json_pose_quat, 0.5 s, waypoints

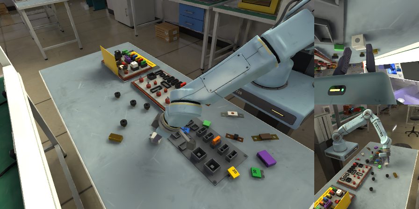R 663 -27 40, 27 -38 -88, 82 57 0, 38. Base. Camera 871 320 533, -41 -64 -65, -81 58 -6
{"arm": {"position": [0.663, -0.027, 0.040], "rotation": [0.217, 0.448, 0.860, -0.110], "gripper": 0.038}, "base": [0.000, 0.000, 0.000]}

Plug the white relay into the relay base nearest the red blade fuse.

{"arm": {"position": [0.660, -0.029, 0.019], "gripper": 0.000}}
